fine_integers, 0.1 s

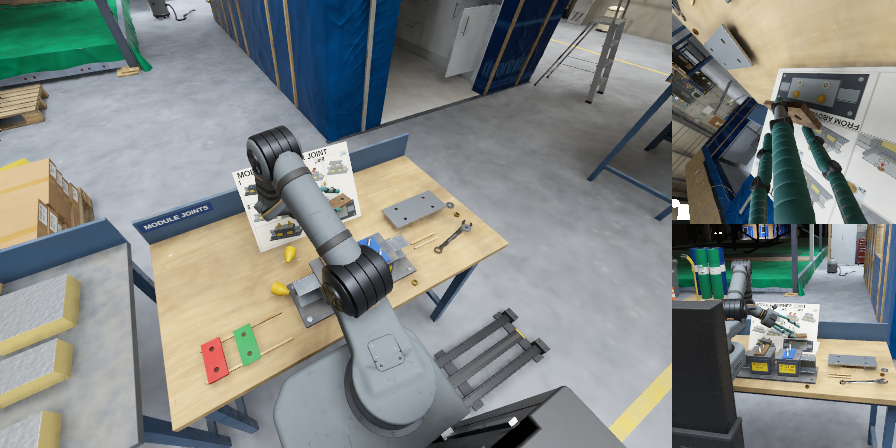R 646 -197 938, 29 -78 -55, -19 52 -83, 60. Base. Camera 9 132 1637, 58 -31 -76, -47 -88 0
64616,-19739,93833,-4535,25898,-13941,5990,0,0,0

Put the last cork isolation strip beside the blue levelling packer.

63898,-19806,93933,-3466,26752,-13213,4700,0,-22,0
